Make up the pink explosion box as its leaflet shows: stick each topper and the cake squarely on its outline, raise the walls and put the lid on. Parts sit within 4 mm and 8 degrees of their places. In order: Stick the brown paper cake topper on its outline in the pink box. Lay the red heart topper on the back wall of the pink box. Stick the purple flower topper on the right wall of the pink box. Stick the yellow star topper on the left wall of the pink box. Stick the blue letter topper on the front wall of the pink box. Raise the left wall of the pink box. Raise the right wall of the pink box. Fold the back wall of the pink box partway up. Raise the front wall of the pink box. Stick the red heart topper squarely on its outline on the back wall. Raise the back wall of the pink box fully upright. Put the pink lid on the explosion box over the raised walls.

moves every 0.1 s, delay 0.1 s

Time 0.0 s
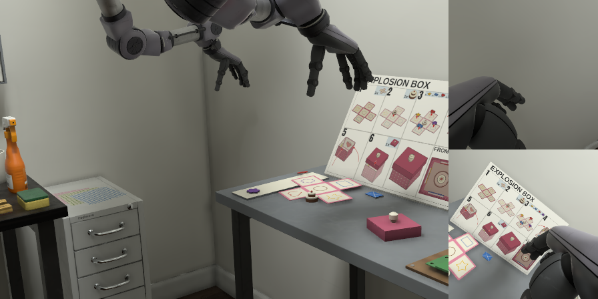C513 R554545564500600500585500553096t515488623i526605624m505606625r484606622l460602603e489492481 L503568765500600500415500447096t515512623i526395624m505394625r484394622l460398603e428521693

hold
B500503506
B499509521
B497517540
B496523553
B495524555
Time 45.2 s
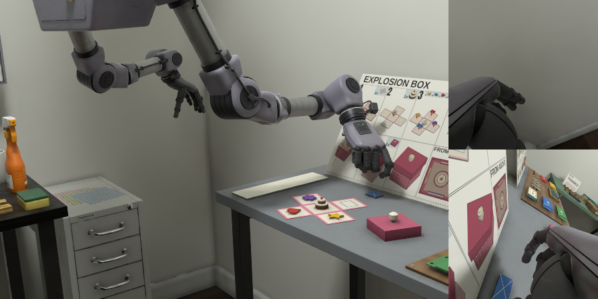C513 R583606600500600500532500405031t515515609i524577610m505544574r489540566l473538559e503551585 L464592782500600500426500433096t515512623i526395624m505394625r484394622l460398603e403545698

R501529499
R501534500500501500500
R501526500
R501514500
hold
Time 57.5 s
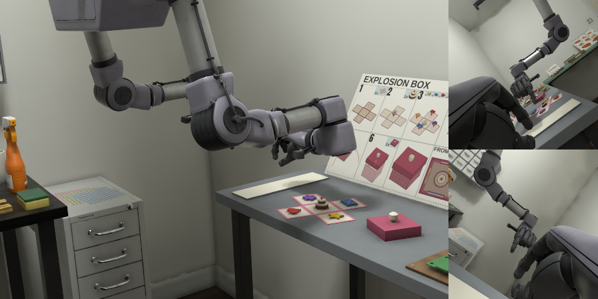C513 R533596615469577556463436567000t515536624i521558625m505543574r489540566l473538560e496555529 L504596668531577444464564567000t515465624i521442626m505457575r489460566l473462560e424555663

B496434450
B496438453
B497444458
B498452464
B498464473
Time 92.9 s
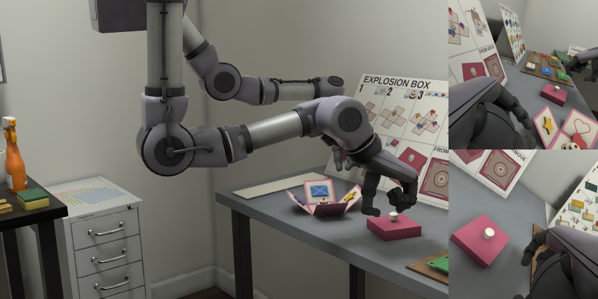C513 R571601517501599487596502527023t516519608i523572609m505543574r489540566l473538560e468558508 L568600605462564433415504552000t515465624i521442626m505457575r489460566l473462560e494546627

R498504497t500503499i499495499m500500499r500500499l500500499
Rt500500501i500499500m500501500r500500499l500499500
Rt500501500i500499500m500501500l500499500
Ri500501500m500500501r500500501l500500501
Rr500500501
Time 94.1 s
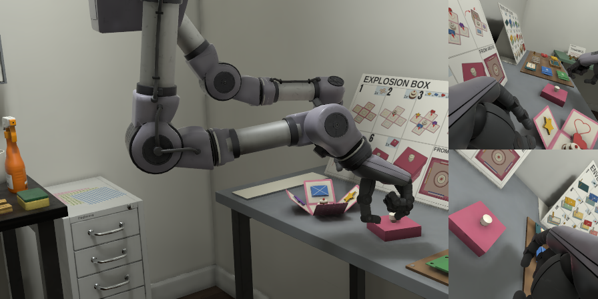C513 R571603514506598480597499524020t516523608i523570609m505544575r489540566l473537560e465558510 L568600605462564433415504552000t515465624i521442626m505457575r489460566l473462560e494546627

B495520509
B491535515
B488547520
B485555523
B483560525
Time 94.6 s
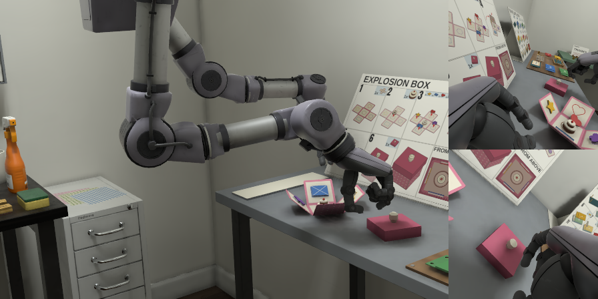C513 R565603533507598480596499528020t516523608i523570609m505544575r489540566l473537560e460558522 L558600624465564432413504548000t515465624i521442626m505457575r489460566l473462560e486546640

B484561525
B485556524
R501500499 B487548521
B490535515
B495521509
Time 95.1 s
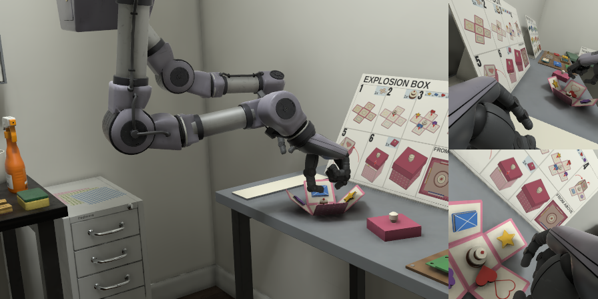C513 R551603568509598481593499536020t516523608i523570609m505544575r489540566l473537560e448558548 L537600658471564429409504541000t515465624i521442626m505457575r489460566l473462560e463546668

hold
hold
hold
hold
hold
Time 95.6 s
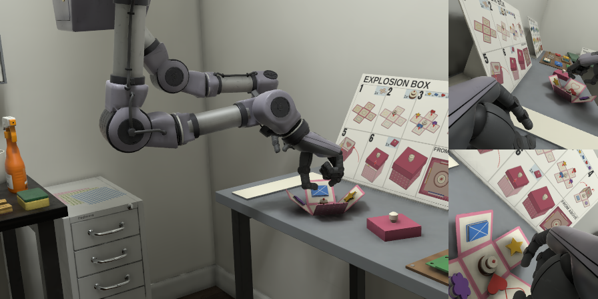C513 R550603571509598480593499537020t516523608i523570609m505544575r489540566l473537560e445558553 L535600661472564429408504540000t515465624i521442626m505457575r489460566l473462560e459546673

hold
hold
R500507501501501499500
R500514502501502498500
R499519502501503498500
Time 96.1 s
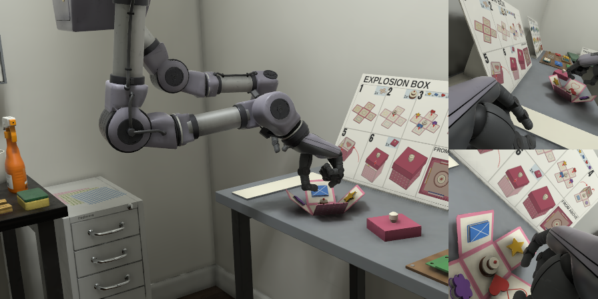C513 R550605572509598481593498536020t516523608i523570609m505544575r489540566l473537560e445558553 L535600661471564429408504540000t515465624i521442626m505457575r489460566l473462560e459546673

R500521502501503497500
R500522502
R500521501
R501515500
R501510500
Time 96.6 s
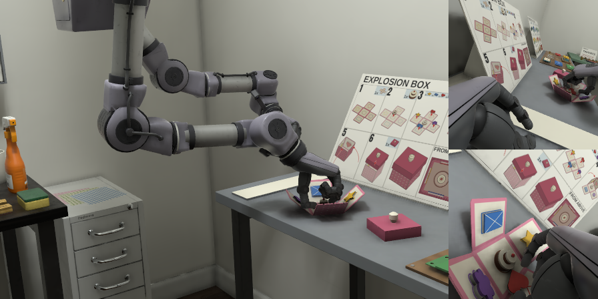C513 R550615572512598482594495533020t516523608i523570609m505544575r489540566l473537560e444557553 L535600661471564429408504540000t515465624i521442626m505457575r489460566l473462560e459546673

R500505500
hold
hold
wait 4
R501499500
hold
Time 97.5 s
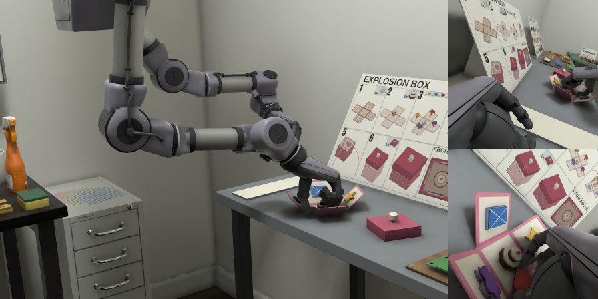C513 R550617572512598482594495533020t516523608i523570609m505544575r489540566l473537560e445557553 L535600661471564429408504540000t515465624i521442626m505457575r489460566l473462560e459546673

hold
hold
R500501499
R500502499
hold
hold
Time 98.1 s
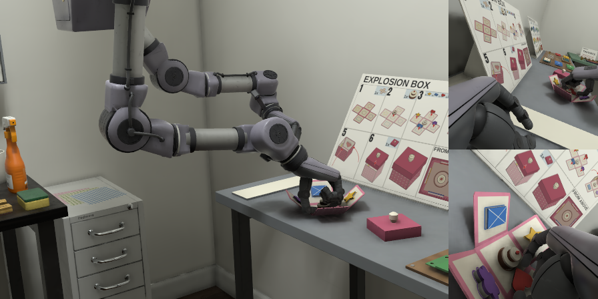C513 R550617572512598482594495533020t516523608i523570609m505544575r489540566l473537560e445558553 L535600661471564429408504540000t515465624i521442626m505457575r489460566l473462560e459546673

hold
Rt500503500i500497500
Rt500505500i500496500
Ri500496500
Ri500496500
Ri500496500
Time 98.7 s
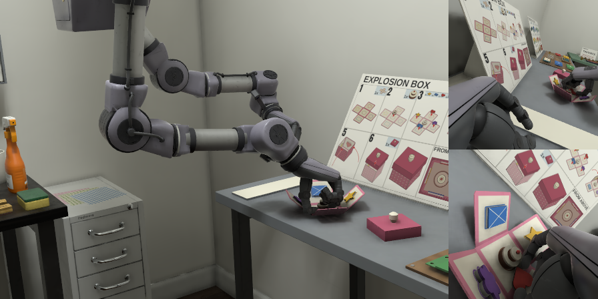C513 R550617572512598482594495533014t516527608i523567609m505544575r489540566l473537560e445558553 L535600661471564429408504540000t515465624i521442626m505457575r489460566l473462560e459546673

Rt500497500i500500501
Rt500500499i500499499m500500499r500500499l500500499
Rt500502499i500497498m500500497r500500497l500500497
Rt500502499
Rt500503499i499496499m500500497r500500497l500500497
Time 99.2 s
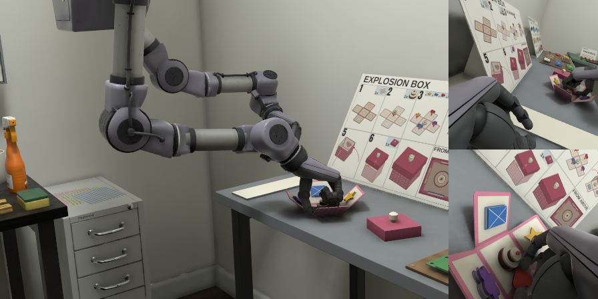C513 R550617572512598482594495533013t516526608i523565609m505544573r489540564l473537558e445558553 L535600661471564429408504540000t515465624i521442626m505457575r489460566l473462560e459546673

R500498500m500500497r500500497l500500498
R500495501t501504499m500500497r500500497l500500498
R500491501499499502500i500496499m500500497r500500497l500500498
R500489501495496505500m500500497r500501497l500500498
R502489500491493507500i500495498m500500497l500501498
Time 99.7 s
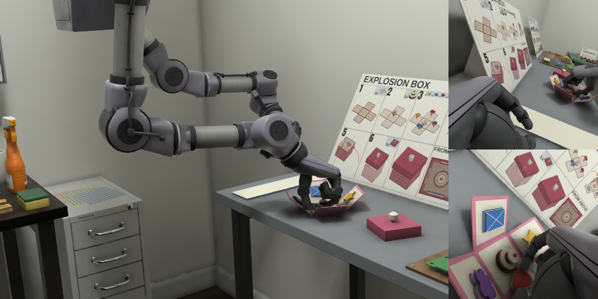C513 R550615572510598481594497535013t515527608i522564609m505544568r489540560l473537555e445558553 L535600661471564429408504540000t515465624i521442626m505457575r489460566l473462560e459546673

R503491500488492510500
R503493499487491512500m500501498r500501499l500501499
R503494498486490512500
R503495496486490512500
R503496496486490512500t501505499m500500499l500501499
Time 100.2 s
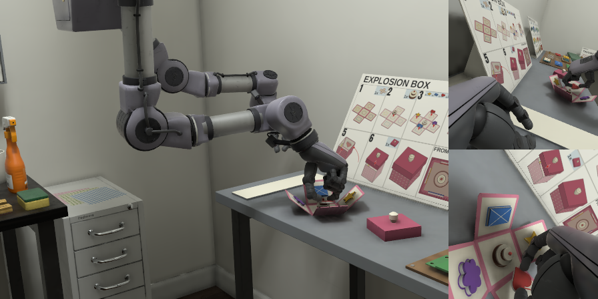C513 R551611571498592460586522547013t515526608i522564609m505545565r488542558l473539553e453558559 L535600661472564429408504540000t515465624i521442626m505457575r489460566l473462560e459546673

R504497495488491511500
R503498495491493509500
R502499496494496506500
hold
hold
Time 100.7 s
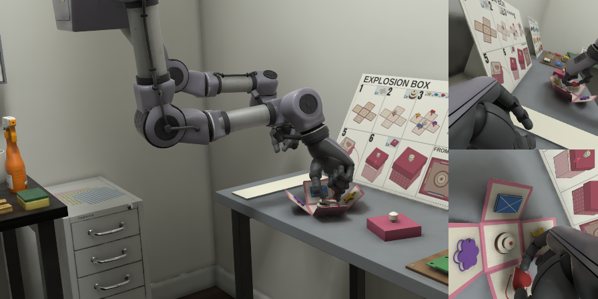C513 R552609568491583445575542551013t515527609i522564609m505545564r488542558l472540552e462558563 L535600661472564429408504540000t515465624i521442626m505457575r489460566l473462560e459546673

hold
R499502496498500495500
R498504493497500490500
R497507492497500490500
R499507494499500493500
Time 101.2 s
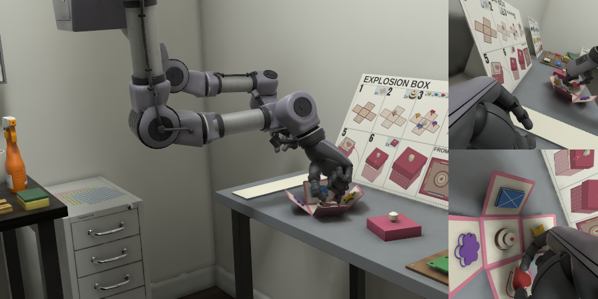C513 R552610566498582443578537550013t515527609i522564609m505545564r488542558l472540552e459558562 L535600661471564429408504540000t515465624i521442626m505457575r489460566l473462560e459546673

R501507494505500496500
R500507493512500498500
R500506493516500500500
R500504494517500500500
R500503496517500500500
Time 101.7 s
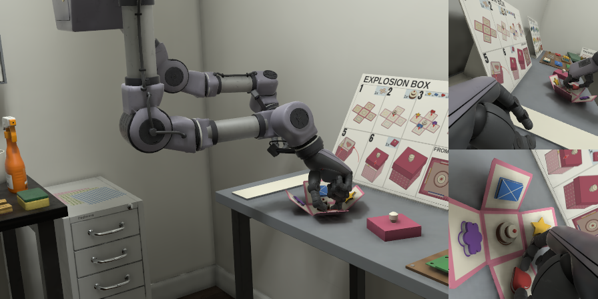C513 R552614564501590456580526555013t515527609i522564609m505545564r488542558l472540552e456559554 L535600661471564429408504540000t515465624i521442626m505457575r489460566l473462560e459546673

R499504496517500500500
R500505496516500500500
R500505496517500500500
R500505496517500501500
R500505497516500501500
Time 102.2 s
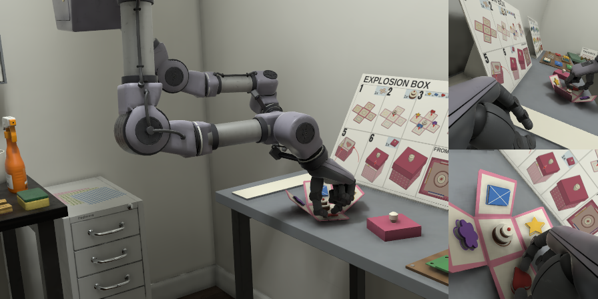C513 R552616563501599484579509560013t515527609i522564609m505545564r488542558l472540552e456557537 L535600661471564429408504540000t515465624i521442626m505457575r489460566l473462560e459546673

R500503498510500500500
hold
R500500500501500500500
hold
hold
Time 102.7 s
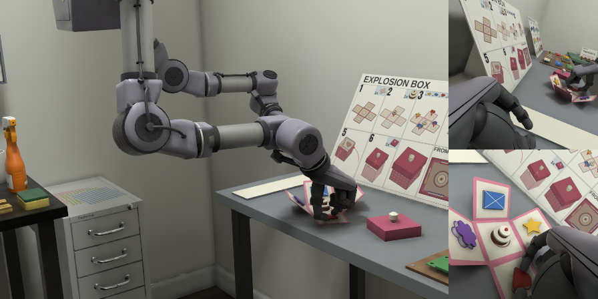C513 R552618563500600496579503561013t515527609i522564609m505545564r488542558l472540552e457555528 L535600661471564429408504540000t515465624i521442626m505457575r489460566l473462560e459546673

R500501500502501500500
R500502499504502500500
R500503499
R500504499
hold
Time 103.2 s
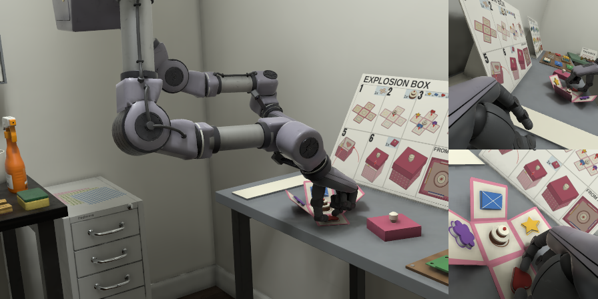C513 R552618562500600499580501559013t515526609i522563609m505545564r488542558l472540552e457554527 L535600661471564429408504540000t515465624i521442626m505457575r489460566l473462560e459546673

R499503500
hold
Rt502505498i500497499
hold
R499501500498500500500
R500498501495500500500
R500496502489500499500
R500494503484500499500
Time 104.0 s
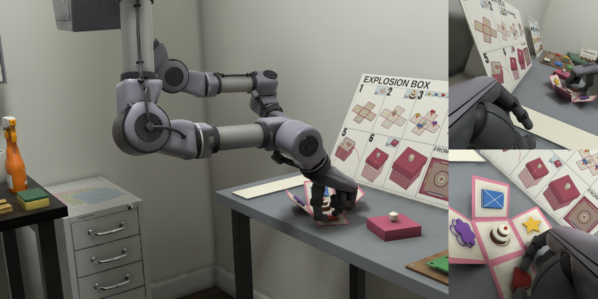C513 R552618562500600495580503559013t516527608i522564609m505545564r488542558l472540552e457555528 L535600661471564429408504540000t515465624i521442626m505457575r489460566l473462560e459546673

R500494504481500500500
R501494505480500500500
R500494505480500500500
R500494505480500500500
R500495505479500500500
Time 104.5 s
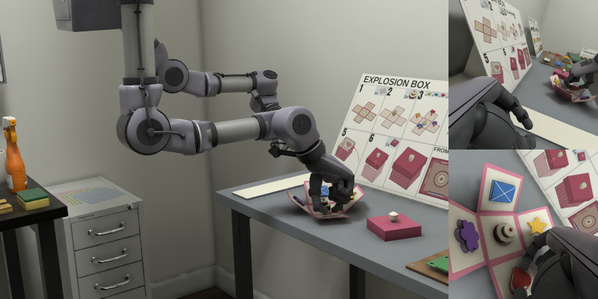C513 R552615563501593463581521555013t516527608i522564609m505545564r488542558l472540552e455558545 L535600661471564429408504540000t515465624i521442626m505457575r489460566l473462560e459546673

R500495506479500500500
R500496507480500500500
R500497507480500500500
R500497506481500499500
R500497506484500499500
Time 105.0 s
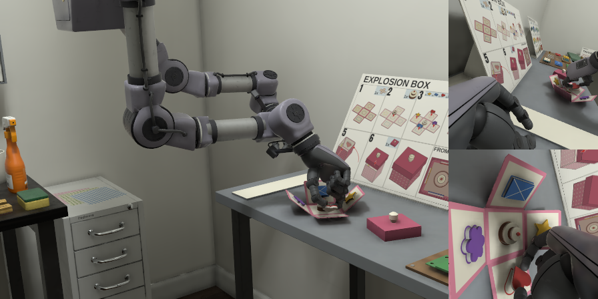C513 R552612565502574433581538545013t516527608i522564609m505545564r488542558l472540552e456558563 L535600661471564429408504540000t515465624i521442626m505457575r489460566l473462560e459546673

R500498504490500500500
hold
hold
hold
R499501497507501500500
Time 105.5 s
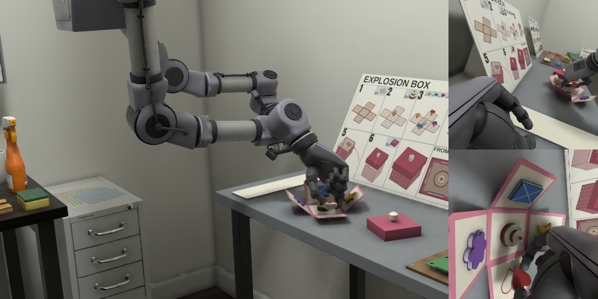C513 R552611566503566425581542540013t516527608i522564609m505545564r488542558l472540552e457557569 L535600661471564429408504540000t515465624i521442626m505457575r489460566l473462560e459546673

R500502495514502501500
R500502492519502501500
R500503494519501500500
R500504494520500500500
R500504494520500500500
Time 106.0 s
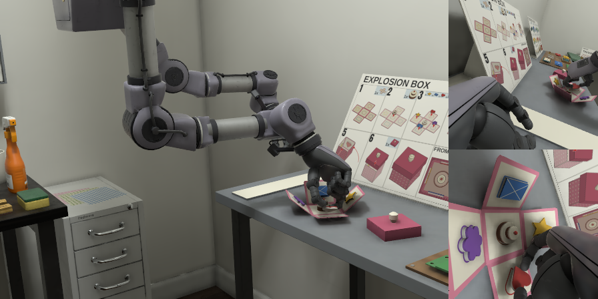C513 R552613564500583444582532548013t516527608i522564609m505545564r488542558l472540552e456558561 L535600661472564429408504540000t515465624i521442626m505457575r489460566l473462560e459546673

R500504494520500500500
R500505495520500499500
R500506495520500499500
R500505495520500500500
R500505495519500500500
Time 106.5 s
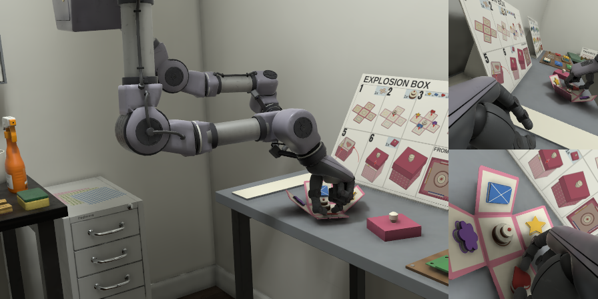C513 R552616563500597476581514556013t516527608i522564609m505545564r488542558l472540552e456558542 L535600661471564429408504540000t515465624i521442626m505457575r489460566l473462560e459546673

R500505496518500500500
R499505497513500500500
R500503498508500500500
R500504500
R500505500
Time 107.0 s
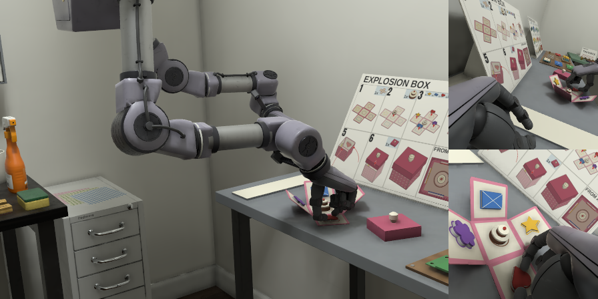C513 R552618562499600499581501558013t516527608i522564609m505545564r488542558l472540552e457554527 L535600661471564429408504540000t515465624i521442626m505457575r489460566l473462560e459546673

hold
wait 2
R500502500
R500500500499500500500
R500497500497500500500
R499495500495500500500
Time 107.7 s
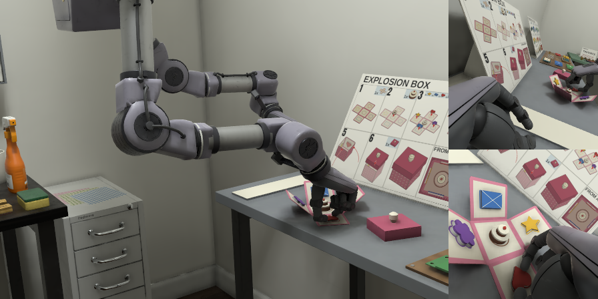C513 R552618562500600499581501558013t516527608i522564609m505545564r488542558l472540552e457554527 L535600661472564429408504540000t515465624i521442626m505457575r489460566l473462560e459546673

R500494502490500499500
R500494503484500500500
R500494505481500500500
R500494505479500500500
R500495504479500500500
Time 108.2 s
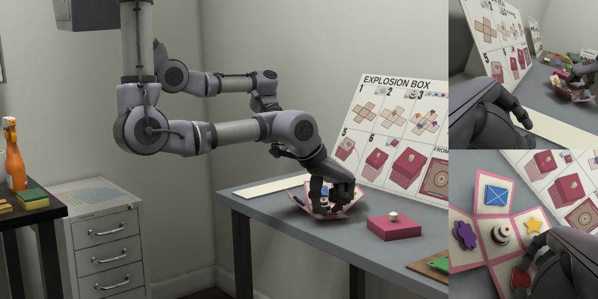C513 R552615562501597476581513557013t516527608i522564609m505545564r488542558l472540552e455557537 L535600661471564429408504540000t515465624i521442626m505457575r489460566l473462560e459546673

R500495505481500500500
R500496504488500500500
R500498502494500500500
hold
hold
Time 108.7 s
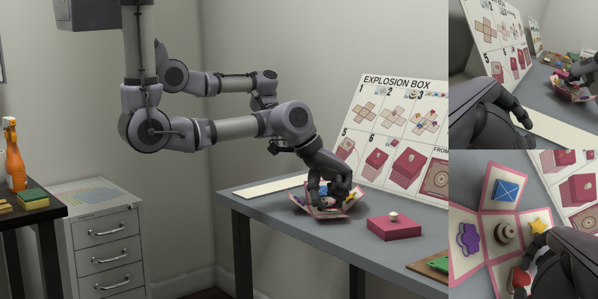C513 R552613563501589455581525552013t516527608i522564609m505545564r488542558l472540552e455559552 L535600661471564429408504540000t515465624i521442626m505457575r489460566l473462560e459546673

R501502498508499501500
R501505496516499501500
R501506493520499500500
R500507495520500500500
R500507496520500500500
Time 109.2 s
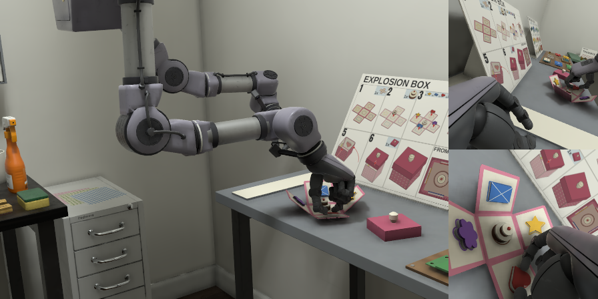C513 R552615562501597474580515557013t516527608i522564609m505545564r488542558l472540552e456558542 L535600661471564429408504540000t515465624i521442626m505457575r489460566l473462560e459546673

R501506496520500500500
R500504496515500500500
R500503498509500500500
R500504500504500500500
R500505500502500500500
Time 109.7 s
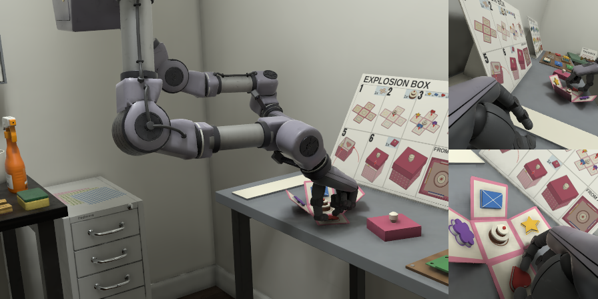C513 R552618562500600498580501559013t516527608i522564609m505545564r488542558l472540552e457554527 L535600661471564429408504540000t515465624i521442626m505457575r489460566l473462560e459546673

R500504500
R499504500t500505499i500496500
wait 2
R499503500t500503499i500498500
Rt500501500i500500499
R499502500t500499500i500501500
R499501500i500501500
Rt500498500i500502500
Rt500498500i500502500
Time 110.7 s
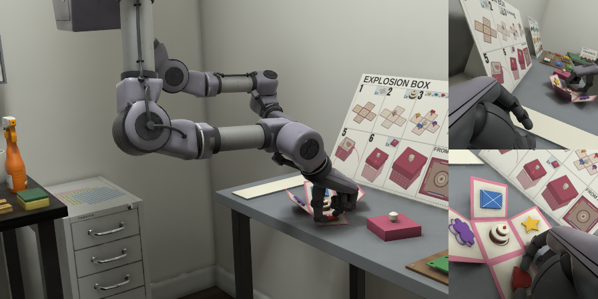C513 R552618562500600500580501559014t516525608i522564608m505545564r488542558l472540552e457554526 L535600661472564429408504540000t515465624i521442626m505457575r489460566l473462560e459546673

Rt500495500i500506500m500500501
Rt500496500i501506501m500499505r500499504l500499504
Rt500498500m500499507r500499505l500498505
Rm500499507r500499506l500498505
Rm500500505r500499505l500499504
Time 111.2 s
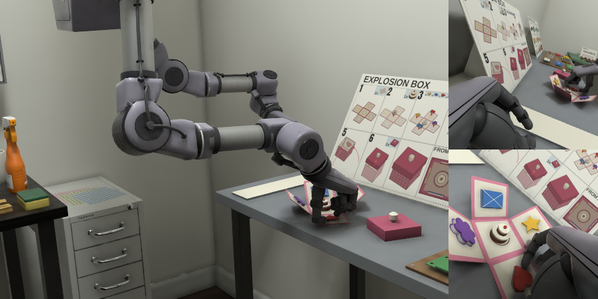C513 R552619562500600499580501559022t516521608i523571609m505544569r489541561l473538555e457554526 L535600661471564429408504540000t515465624i521442626m505457575r489460566l473462560e459546673

R499500499
R498499497
R497499496m500500501
R497500497
hold
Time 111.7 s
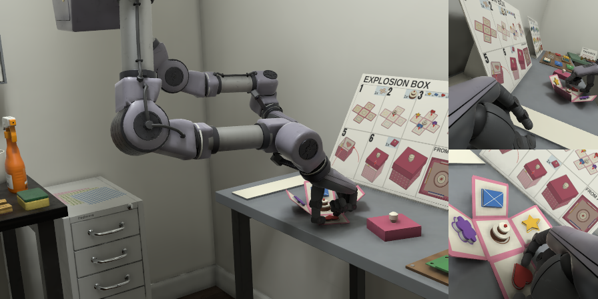C513 R551618561500600499580501559022t516521608i523571609m505543574r489540566l473537559e457554525 L535600661471564429408504540000t515465624i521442626m505457575r489460566l473462560e459546673

hold
hold
R499500498
R498500497
R498500498
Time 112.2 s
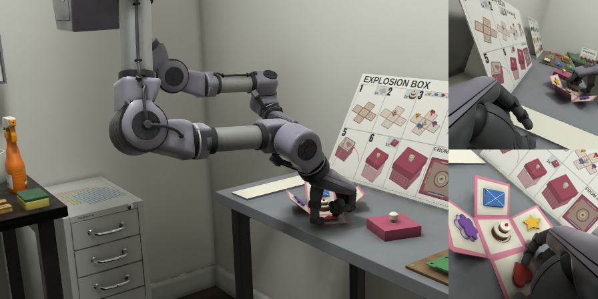C513 R551618560500600499580501559022t516521608i523572609m505543574r489540566l473537559e456553524 L535600661471564429408504540000t515465624i521442626m505457575r489460566l473462560e459546673

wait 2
R500500500
hold
R501499501
R502498502
R502494502
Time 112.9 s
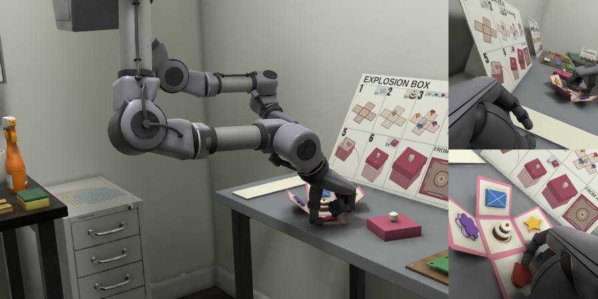C513 R550618560500600499580501559022t516521608i523572609m505543574r489540566l473537559e456553524 L535600661471564429408504540000t515465624i521442626m505457575r489460566l473462560e459546673

R501490501
R500477497
R499466495
R499462494
R499468495
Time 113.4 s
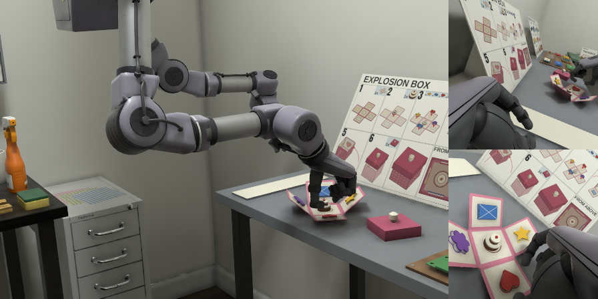C513 R551607559500600499580501559022t516521608i523572609m505543574r489540566l473537559e456551519 L535600661471564429408504540000t515465624i521442626m505457575r489460566l473462560e459546673

R500480497
hold
hold
hold
hold
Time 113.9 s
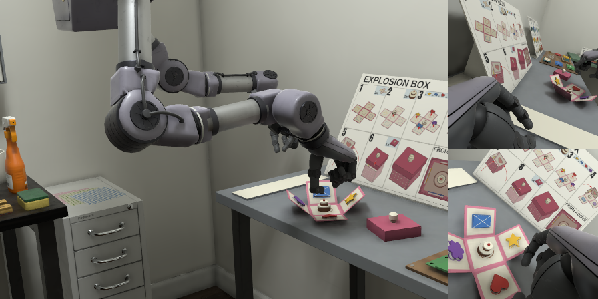C513 R551600558500600499580501559022t516521608i523572609m505543574r489540566l473537559e457548513 L535600661471564429408504540000t515465624i521442626m505457575r489460566l473462560e459546673

Rt499498504i500504506
Rt499490512i501514514
Rt499477515i502525515
Rt500473511i502524509
Rt501478503i502517501
hold
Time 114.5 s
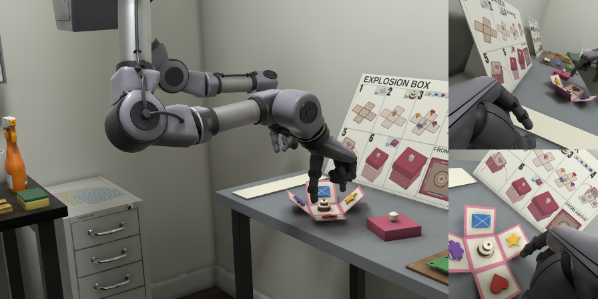C513 R551600558500600499580501559062t515495624i525600626m505543574r489540566l473537559e457548513 L535600661471564429408504540000t515465624i521442626m505457575r489460566l473462560e459546673

Rt500495499
hold
Ri500501500
R500500500501499500500t500502501i500495501 L499500499500500499500
R499498498504495498500t500505501i499491501 L494499493501501495500
R499497496508489495500t500508502i499489501 L488498486502503489500
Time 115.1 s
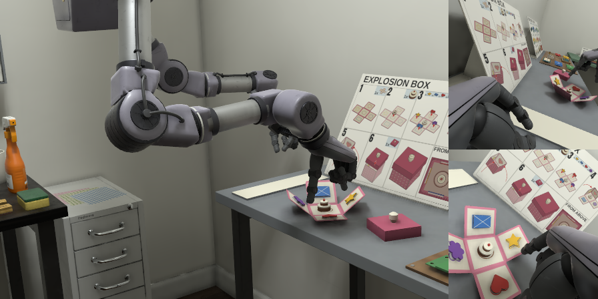C513 R551600559500600500580500560069t515489623i525601626m505543574r489540566l473537559e457548513 L535600661472565429408505540000t515465624i521442626m505457575r489460566l473462560e459546673

R498497493512483493500t500510501i499492499 L482497478503505481500
R498498493516479492500t500511500i499493499 L480496476504507475500
R499499493516479492500i499492500 L480496479504507475500
R500500493515481492500t500506499i499490500 L482497481503506477500
R500501494514482493500t500507500i499489500 L483497482503506478500
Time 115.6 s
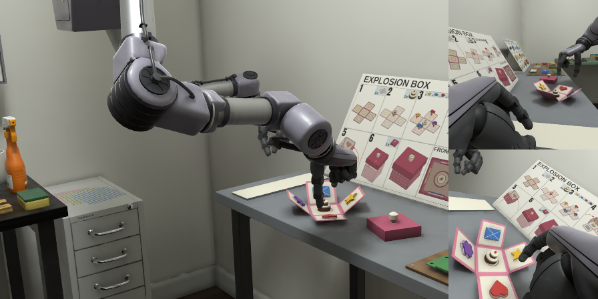C513 R550599556508597524556476579047t515503624i524586626m505543574r489540566l473537559e464534494 L527599651491577436420533550000t515465624i521442626m505457575r489460566l473462560e444554662

R501502494515481493500t500510500i499489500 L483497481504506477500
R502502494515480492500t500511500i499489500 L482497480504506476500
R502503495517478491500t500510500i499489500 L480497479504507475500
R502505495518477491500t500509500i499489500 L478498478504508473500
R502507495516479492500t500508500i499489500 L480498479503507477500
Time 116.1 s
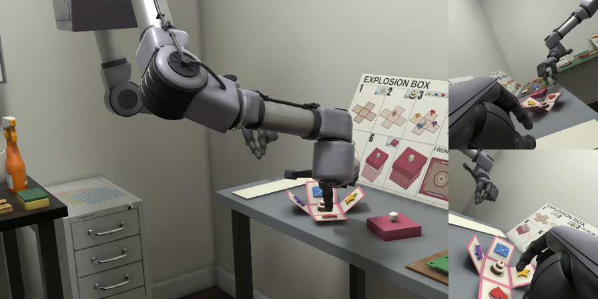C513 R550601554507586551522449583025t515517624i522569626m505543574r489540566l473537559e477529491 L519597640519580443446557562000t515465624i521442626m505457575r489460566l473462560e429558652

R501507496513484494500t500509500i500494500 L484498482502505483500
R500505499507490497500t500510500i500494500 L491499489501503491500
R500502500503496499500t500511500 L497500496500501497500
Rt500502499i500495498
R500500500t501511497i499487495m500500498r500500498l500500499 L500500500
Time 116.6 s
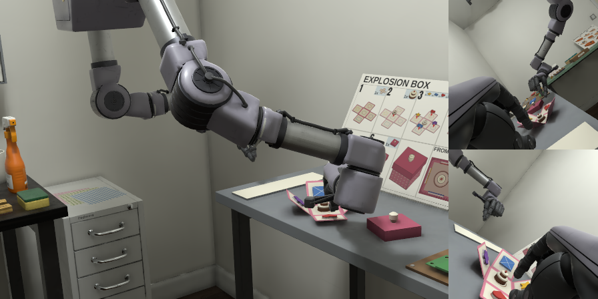C513 R551603553502576565502435576005t515531625i521558626m505543574r489540566l473537559e487537503 L514596634532577444462564567000t515465624i521442626m505457575r489460566l473462560e421558646

Rt500502500i500501500m500500501r500500501l500500501
R499500502i500504502m500500501r500500501 B500499500
R499500503t499498501i500506502m500500501l500500501 B501498499
R499500504500499500500t500508498i499492497m500500498r500500499l500500499 B501497498
R499500506t500502500i500501500m500500499r500500499l500500499 B502495497
